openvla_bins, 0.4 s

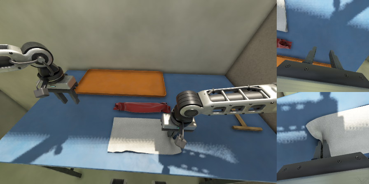R 140 181 449, -2 70 71, -100 -5 2, 4. L -294 38 453, 0 70 71, -100 -4 4, 44. Base. Camera 459, 0 -71 -71

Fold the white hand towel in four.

127 126 126 129 128 129 0 128 128 128 128 128 128 101 128 128 128
